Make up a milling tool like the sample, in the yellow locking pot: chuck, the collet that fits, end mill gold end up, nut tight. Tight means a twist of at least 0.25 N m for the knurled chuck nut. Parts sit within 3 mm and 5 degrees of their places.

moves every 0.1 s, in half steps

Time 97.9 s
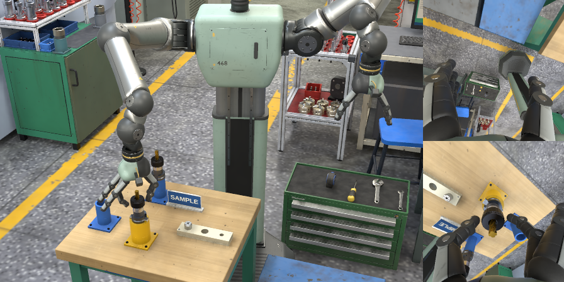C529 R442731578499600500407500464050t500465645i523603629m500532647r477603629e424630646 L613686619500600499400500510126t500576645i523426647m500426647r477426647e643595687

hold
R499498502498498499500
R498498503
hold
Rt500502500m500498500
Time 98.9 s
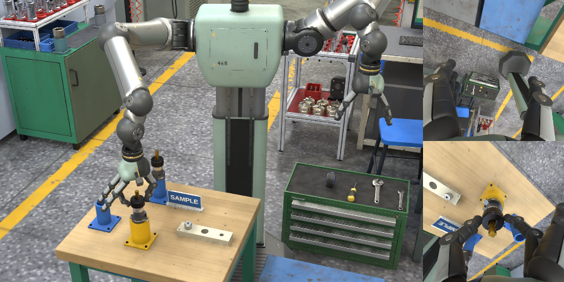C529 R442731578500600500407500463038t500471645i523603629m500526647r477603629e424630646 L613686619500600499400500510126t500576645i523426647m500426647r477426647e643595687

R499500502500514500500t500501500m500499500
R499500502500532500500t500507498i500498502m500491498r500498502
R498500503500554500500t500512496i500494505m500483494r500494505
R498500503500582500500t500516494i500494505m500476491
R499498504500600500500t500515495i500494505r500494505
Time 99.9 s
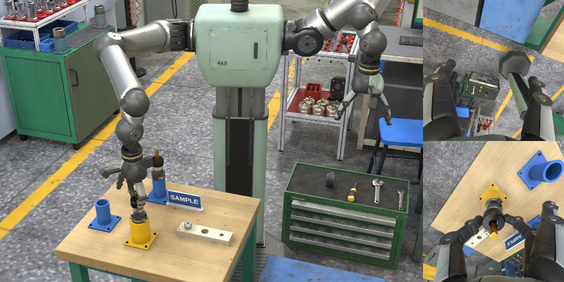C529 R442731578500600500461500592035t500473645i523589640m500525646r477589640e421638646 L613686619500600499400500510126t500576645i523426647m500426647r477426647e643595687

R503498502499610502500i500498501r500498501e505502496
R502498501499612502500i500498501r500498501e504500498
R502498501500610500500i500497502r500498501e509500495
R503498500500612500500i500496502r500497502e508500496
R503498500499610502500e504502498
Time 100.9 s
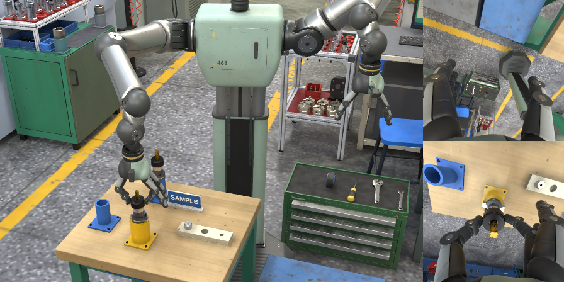C529 R442731578500600501600500497035t500473645i523581644m500525646r477584642e421638646 L613686619500600499400500510126t500576645i523426647m500426647r477426647e643595687

R498498499499610502500i500497501m500476492r500496502e504502498
R498498499499610502500r500494503e508498496
R498500499499612502500e504502498
R497498500499612502500e504502498
R497498500500612500500e504502498
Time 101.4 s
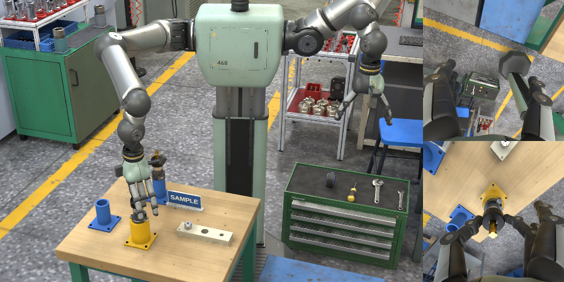C529 R443731578500600500538500407035t500472645i523578645m500525646r477579645e421638646 L613686619500600499400500510126t500576645i523426647m500426647r477426647e643595687

R497500500499612502500e504502498
R496498502499610502500e505502496
R496498502499612502500e504502498
R496498502500608500500
R498498503500588500500
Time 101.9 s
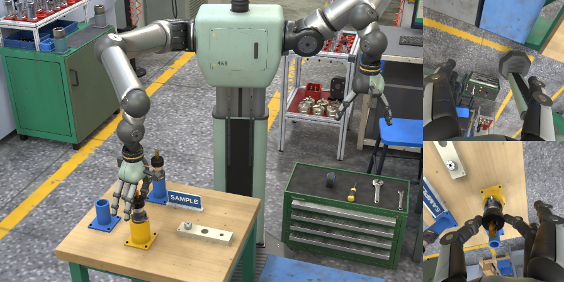C529 R443732578500600500448500415035t500472645i523578645m500525646r477578645e421639646 L613686619500600499400500510126t500576645i523426647m500426647r477426647e643595687

R498500503499562502500
R498498503499534502500
hold
hold
R498498503500496500500t500512497m500483495
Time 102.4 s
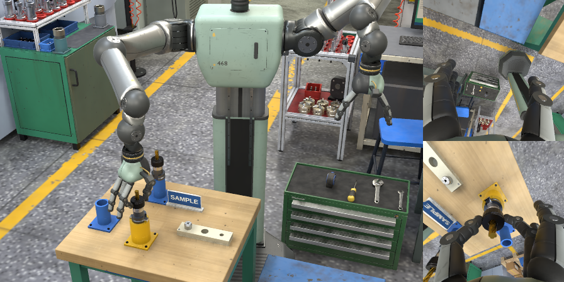C529 R442732578500600500425500433035t500472645i523578645m500525646r477578645e420641646 L613686619500600499400500510126t500576645i523426647m500426647r477426647e643595687

R498498503500490500500t500504499m500494499
R498498503500472500500t500499500m500501500e507490498
R498498503501448498500
R498500503501420498500m500501500
R499500502498400499500t500499500e508482499
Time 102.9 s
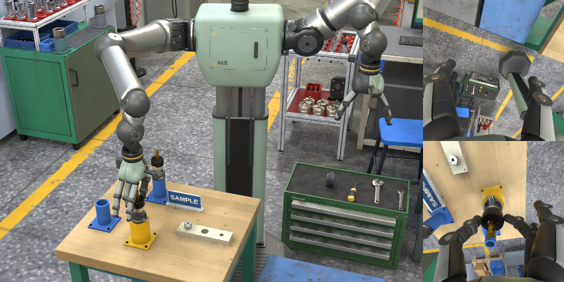C529 R442732578500600500465500406040t500469645i523578645m500527647r477578645e421639645 L613686619500600499400500510126t500576645i523426647m500426647r477426647e643595687

R499498502498392499500t500498500m500503500
R499498502501388498500t500495500i500508496m500506500r500508496
R500498503501388498500t500495499i500514492r500514492
R500498503500388500500i500514492r500518489
R499498504500386500500t500499500i500513492r500513491e506494499
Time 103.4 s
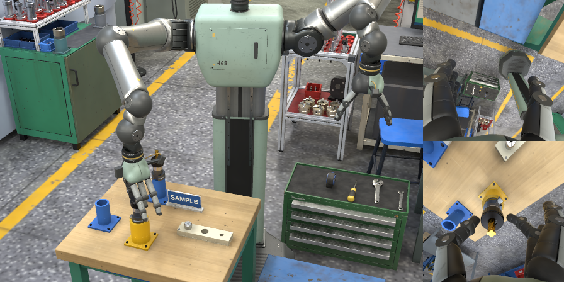C529 R442732578500600500564500423050t500464645i523591638m500532647r477594636e423633646 L613686619500600499400500510126t500576645i523426647m500426647r477426647e643595687

R499498504500388500500t500501500i500510493r500510492
R498500503501388498500i500509493r500506495e505504496
R499498502501386498500r500505496e502510497
R499500502501388498500
R500498503500390500500e505502496
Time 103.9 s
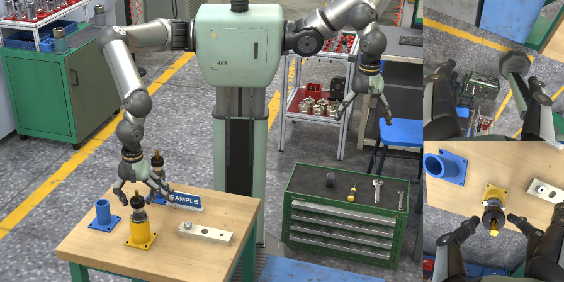C529 R442732578500600501598500518050t500465645i523602630m500532647r477603629e423633646 L613686619500600499400500510126t500576645i523426647m500426647r477426647e643595687

R500496503498388499500i500501499
R499500504501386498500e504502498
R499498504500388500500e504510495
R499500504500388500500e502508497
R498498503500388500500e505502496
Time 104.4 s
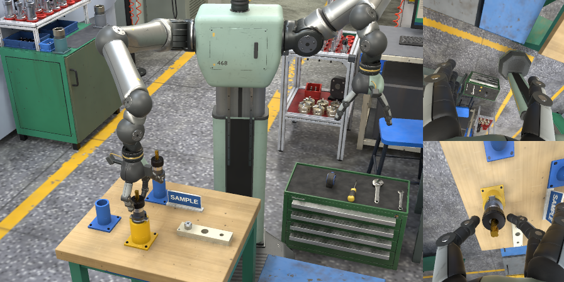C529 R442732578500600500542500591050t500465645i523602629m500532647r477603629e423633646 L613686619500600499400500510126t500576645i523426647m500426647r477426647e643595687

R499498502500386500500e505502496
R499498502501388498500e505504496
R499498502501388498500
R499498502500386500500e505504496
R500498503498386499500e498508499
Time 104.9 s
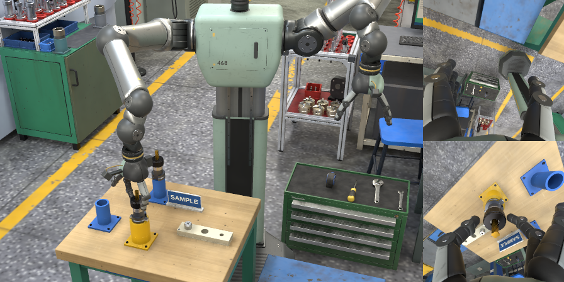C529 R442731578500600500432500573050t500465645i523602629m500532647r477603629e423632646 L613686619500600499400500510126t500576645i523426647m500426647r477426647e643595687

R499500504501390498500
R498498503501390498500e508500496
R500498503500388500500
R498500503500392500500
R499498502500412500500
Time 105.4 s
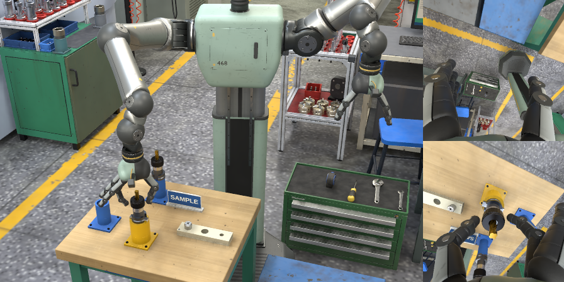C529 R442732578499600500402500481050t500465645i523602629m500532647r477603629e424630646 L613686619500600499400500510126t500576645i523426647m500426647r477426647e643595687

R499498502501436498500
R499498504500466500500
R498498503498490499500
R498498503
hold
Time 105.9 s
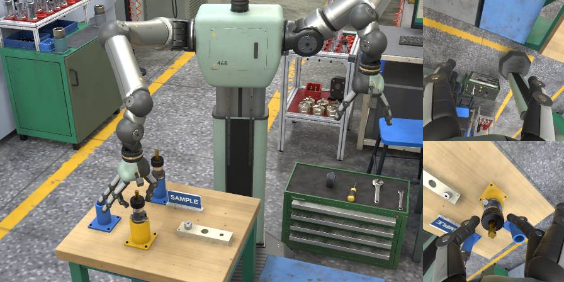C529 R442732578500600500408500460050t500465645i523602629m500532647r477603629e425628646 L613686619500600499400500510126t500576645i523426647m500426647r477426647e643595687

Rt500502500m500498500
Rt500505500m500495500
R499498504500502500500m500495500
R499498504500504500500t500505500m500495500
R499498504500506500500t500505500m500495500
R499498502500508500500t500505500m500495500
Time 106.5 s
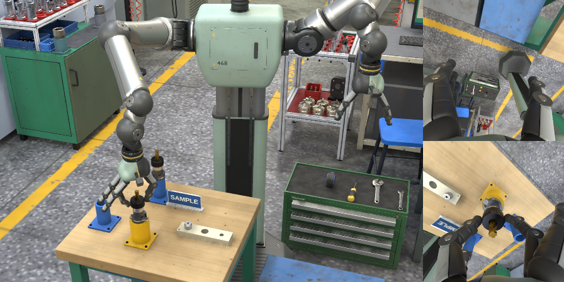C529 R442731578500600500407500462039t500470645i523602629m500527647r477603629e425628646 L613686619500600499400500510126t500576645i523426647m500426647r477426647e643595687

R499498502500514500500t500502499m500496499
R499498502500532500500t500508498i500496503m500488496r500498502
R500500503500554500500t500514496i500494505m500480493r500494505
R500500503499580502500t500516495i500494505m500477492r500492506
R499498504499600502500t500516495i500494505m500477492r500493505
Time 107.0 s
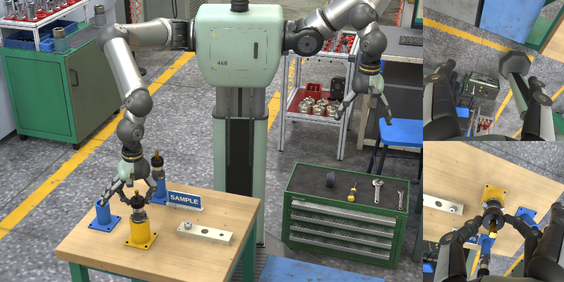C529 R442732578500600500400500503035t500472645i523597633m500525646r477597634e424631646 L613686619500600499400500510126t500576645i523426647m500426647r477426647e643595687

R499498504500608500500i500494505r500494505
R500498503500612500500i500493504r500493504
R500498503500614500500i500493504r500493504
R500498503499612502500i500493504r500496503e501518496
R500498503499610502500i500493504e502508497
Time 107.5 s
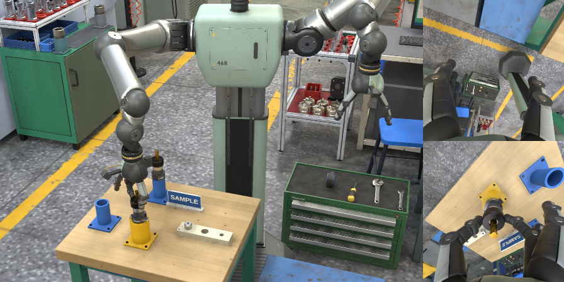C529 R442732578500600500452500588035t500473644i523588640m500525646r477585642e421637646 L613686619500600499400500510126t500576645i523426647m500426647r477426647e643595687

R500498503499610502500e505502496
R502498501500610500500i500493503m500476492
R502498501500612500500e509502495
R502498501499612502500i500496502
R502498501499612502500e504500498
